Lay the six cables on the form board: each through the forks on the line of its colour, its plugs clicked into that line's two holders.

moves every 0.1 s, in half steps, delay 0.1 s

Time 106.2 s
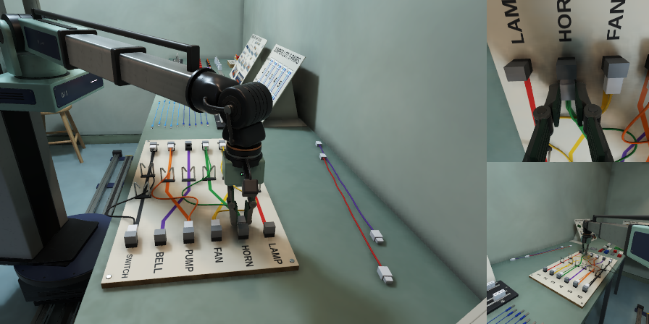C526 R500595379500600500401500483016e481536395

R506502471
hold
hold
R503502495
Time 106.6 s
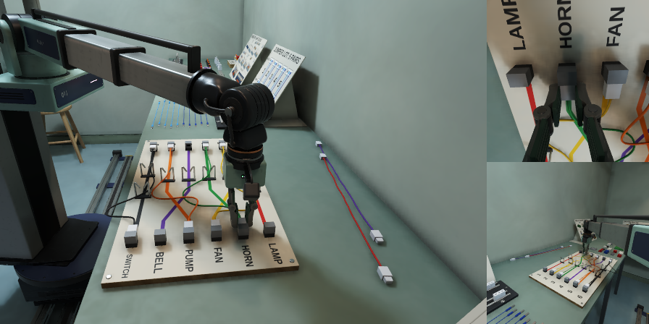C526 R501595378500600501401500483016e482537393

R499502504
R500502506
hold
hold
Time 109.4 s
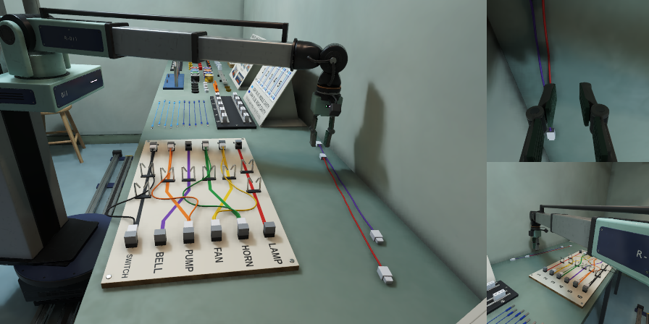C526 R557586462500600500400500497028e531528466

R531526550
R515516525502502499500
hold
hold
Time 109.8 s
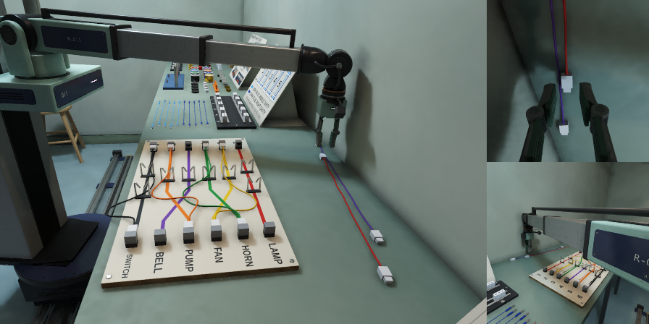C526 R563590471500600500400500498028e538532476

hold
R502524499
R504546499500502500500
R504558499
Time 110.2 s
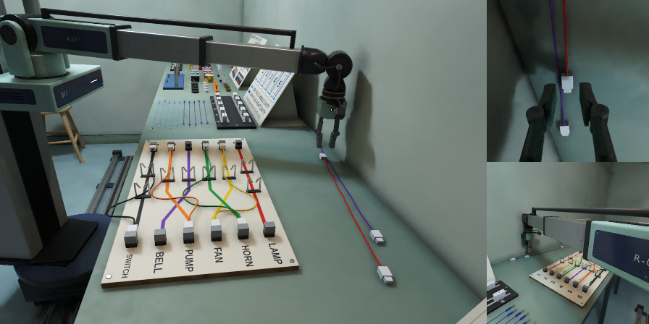C526 R563591471500600500400500498028e538533476

R502552499
R500532500
hold
hold
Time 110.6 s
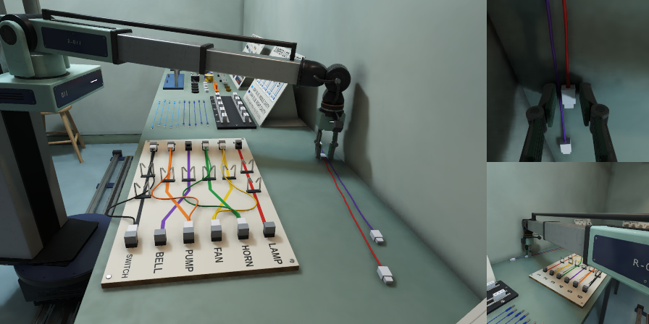C526 R563600471500600500400500499028e539541476

hold
R500500500500500500472
hold
hold
hold
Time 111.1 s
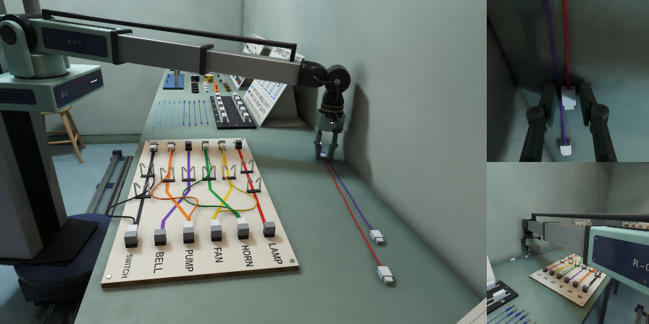C526 R563600471500600500400500499027e539541476

hold
hold
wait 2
R474474497498498501500
R447450496498496501500
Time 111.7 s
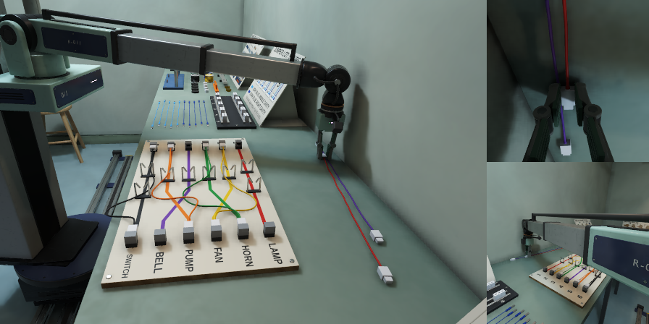C526 R563600471500600500400500499016e539541476

R413432494498492499500
R392436493498490499500
R376456489498490501500
R364476491498490501500
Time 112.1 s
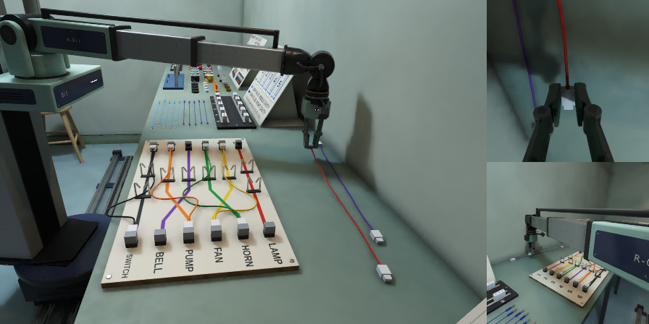C526 R549589470501600499400501495016e527533476

R360492490498490501500
R358498490498490501500
R360498490498492501500
R360502490498492501500
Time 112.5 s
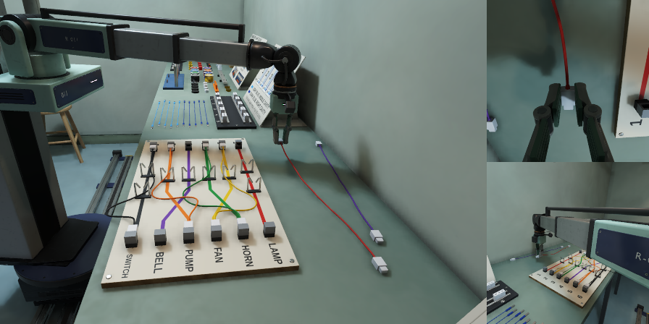C526 R525588469501600498401501489016e503530476

R364508491498492501500
R373516492498492501500
R411528500
R450536508
